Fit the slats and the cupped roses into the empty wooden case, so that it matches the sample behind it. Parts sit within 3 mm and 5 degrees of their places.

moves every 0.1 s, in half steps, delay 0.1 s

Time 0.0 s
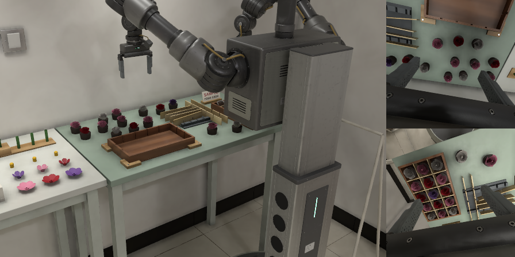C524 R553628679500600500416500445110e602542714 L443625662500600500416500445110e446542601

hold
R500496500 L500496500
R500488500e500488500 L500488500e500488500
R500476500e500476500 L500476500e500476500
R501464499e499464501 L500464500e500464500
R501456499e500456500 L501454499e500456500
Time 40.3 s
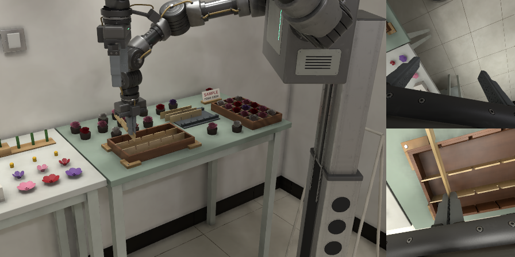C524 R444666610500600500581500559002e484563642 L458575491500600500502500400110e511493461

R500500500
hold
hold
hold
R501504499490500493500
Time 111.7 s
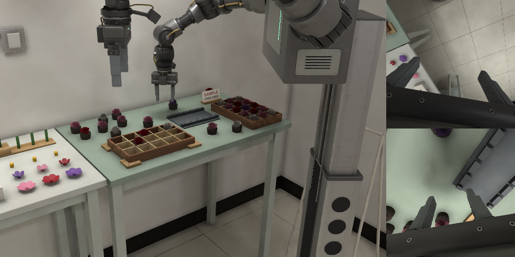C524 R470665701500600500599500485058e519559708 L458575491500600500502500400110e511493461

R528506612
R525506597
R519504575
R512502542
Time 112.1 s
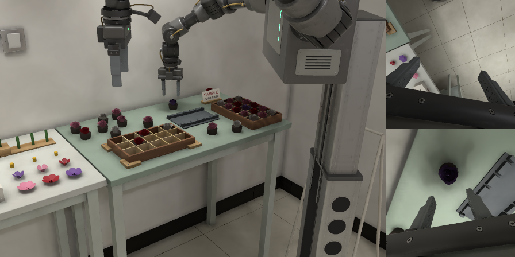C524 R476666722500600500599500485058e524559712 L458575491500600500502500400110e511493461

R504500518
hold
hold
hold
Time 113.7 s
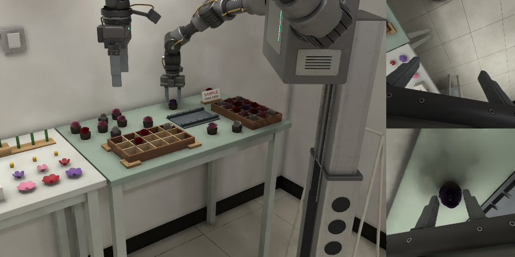C524 R477677728500600500599500485043e522568708 L458575491500600500502500400110e511493461

R500500500500500500497
hold
R500500500500500500497
R500480500
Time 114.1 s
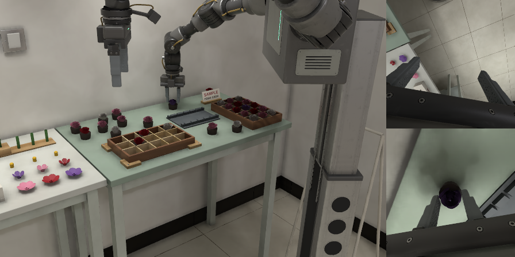C524 R477677728500600500599500485041e522568708 L458575491500600500502500400110e511493461

R500448500
R499416490
R497400472
R494414441e519440524
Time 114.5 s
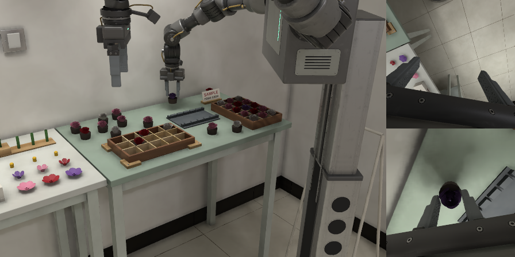C524 R477666727500600500599500485041e524562711 L458575491500600500502500400110e511493461

R488448410e501464507
R484482388e486488492
R481498377e473500482
R481502380e467504476
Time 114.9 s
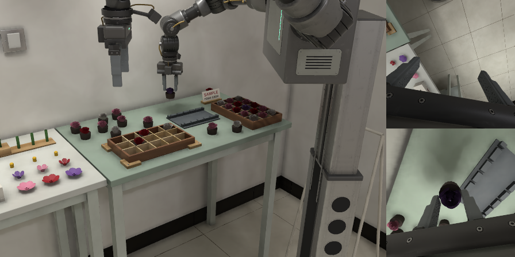C524 R474657709500600500599500485041e526554714 L458575491500600500502500400110e511493461

R484502380e460506469
R485502378e453508462
R484502377
R484504380
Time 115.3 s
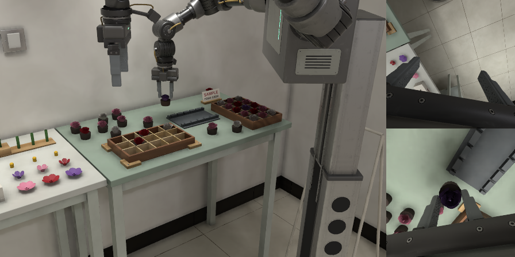C524 R470657686500600500599500485041e518555708 L458575491500600500502500400110e511493461

R482502379
R481502380
R482502381
R484502380e443510427
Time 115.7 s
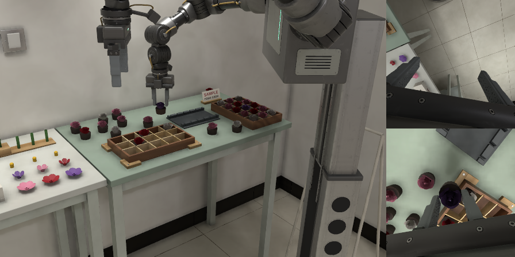C524 R467658666500600500599500485041e508558698 L458575491500600500502500400110e511493461

R484502380
R484502380
R484502380
R484502388
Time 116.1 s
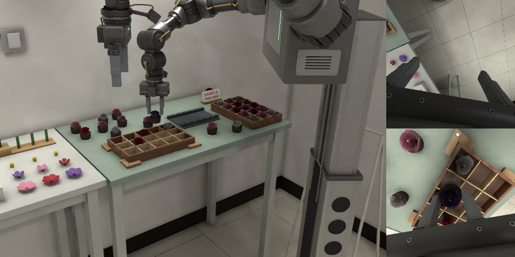C524 R463658642500600500599500485041e497560683 L458575491500600500502500400110e511493461

R487502408
R491500438
R497500469
hold
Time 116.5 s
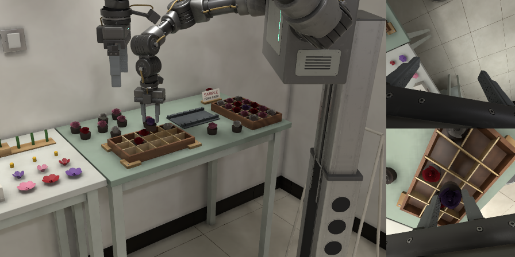C524 R460659623500600500599500485041e490563669 L458576491500600500502500400110e511493461

hold
hold
hold
hold
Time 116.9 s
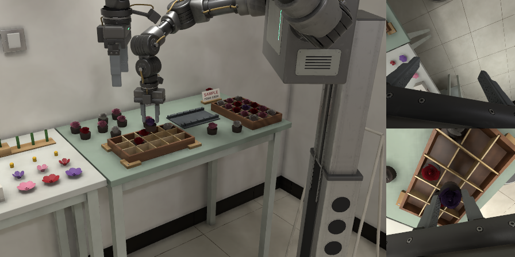C524 R460659623500600500599500485041e490563668 L458575491500600500502500400110e511493461

R500522500
R501546501
R503566503e504534484
R499564501
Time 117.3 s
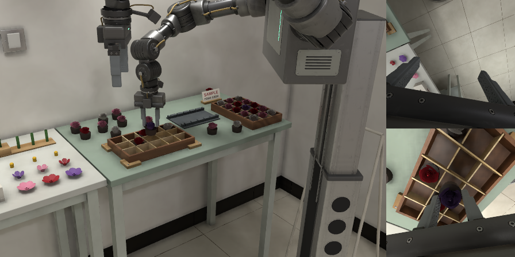C524 R460664623500600500599500485041e490566667 L458575491500600500502500400110e511493461

R500556500
R501542499
R501524499
R499510499499500501507
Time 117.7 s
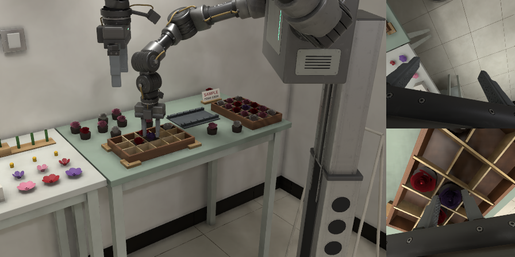C524 R460675623500600500599500485041e491572664 L458576491500600500502500400110e511493461

R500504500
R501502501500500500500
hold
hold
hold
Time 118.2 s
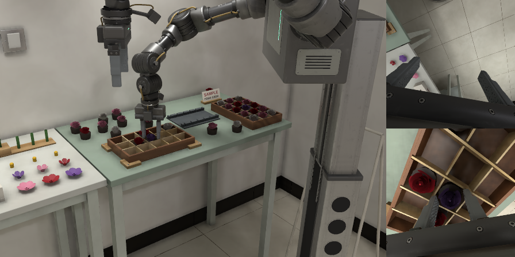C524 R460676623500600500599500485048e491573663 L458575491500600500502500400110e511493461

R500466500
R499434507500500500510
R492422537
R489440571
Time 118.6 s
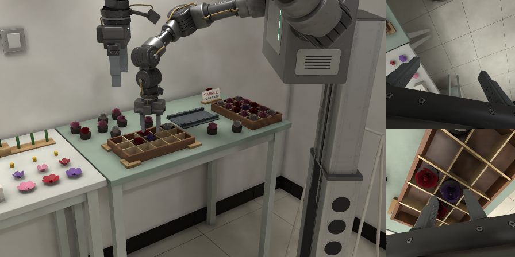C524 R460668624500600500599500485053e491570666 L458575491500600500502500400110e511493461

R484468599
R481496610e524482561
R480512618e524488555
R480514618
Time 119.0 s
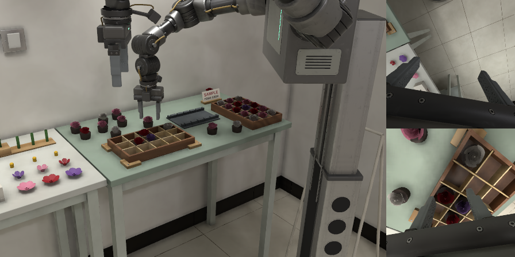C524 R457663642500600500599500485058e495563677 L458575491500600500502500400110e511493461

R480514615
R480512612
R484512596
R486510576
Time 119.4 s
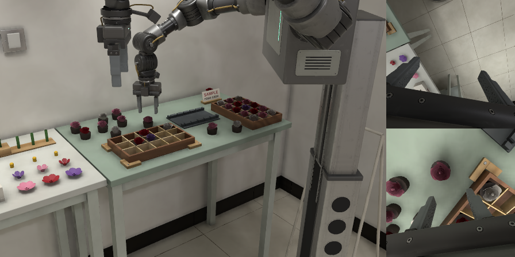C524 R453665664500600500599500485058e499563686 L458575491500600500502500400110e511493461

R492506545
hold
R500498500
hold
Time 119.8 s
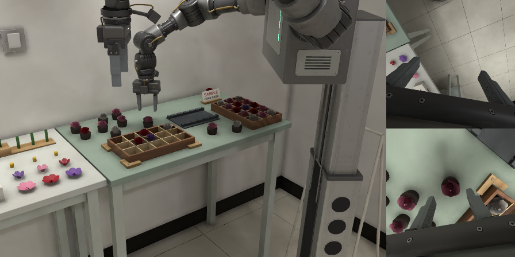C524 R452667672500600500599500485058e501563688 L458575491500600500502500400110e511493461

hold
R500524500500500500497
R500546500
R500556500
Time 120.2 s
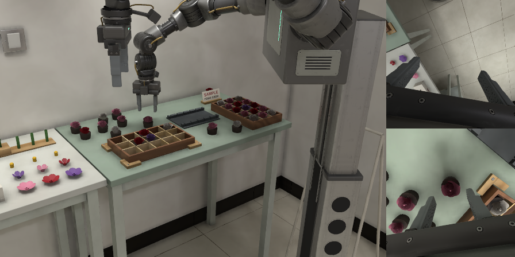C524 R452669672500600500599500485055e501564688 L458575491500600500502500400110e511493461

R499546499501500501497
R499528499
R501512499500500500497
hold
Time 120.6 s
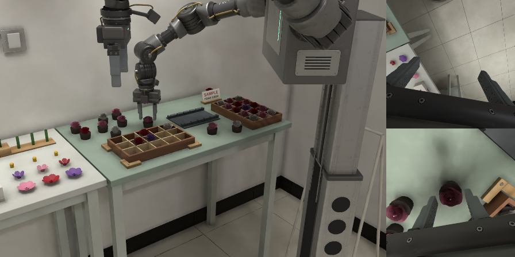C524 R452677672500600500599500485049e500570683 L458576491500600500502500400110e511493461

R500502500500500500497
hold
R500500500500500500497
hold
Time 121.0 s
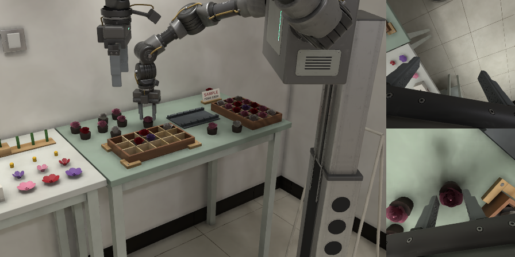C524 R452677672500600500599500485043e500571683 L458575491500600500502500400110e511493461

R500498500500500500497
hold
R500500500500500500497
R500482500
R500448500e503458523
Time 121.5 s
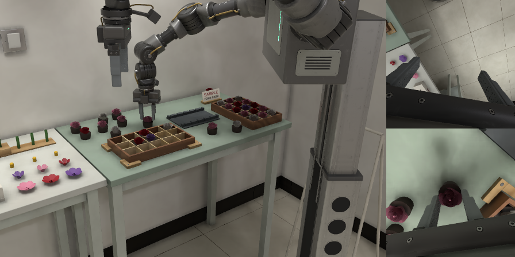C524 R452677672500600500599500485040e500571683 L458575491500600500502500400110e511493461

R497416489
R496400470
R488418441500500500500
R481450411
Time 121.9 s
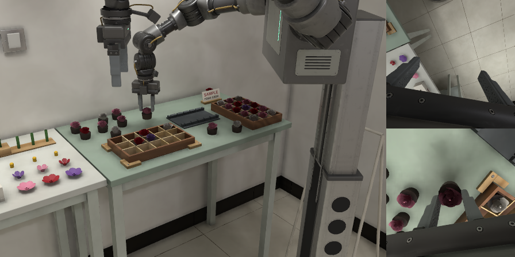C524 R451664670500600500599500485040e500561687 L458575491500600500502500400110e511493461

R475486388
R472500380
R471506379
R474506381e461508403
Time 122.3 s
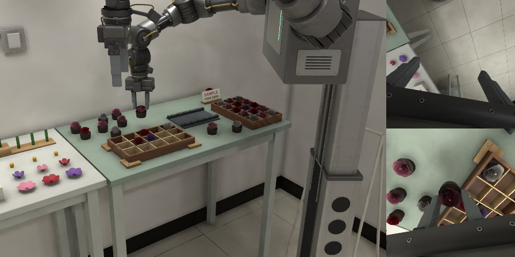C524 R448658654500600500599500485040e493560677 L458575491500600500502500400110e511493461

R475504391
R480502407
R487502436
R493502468
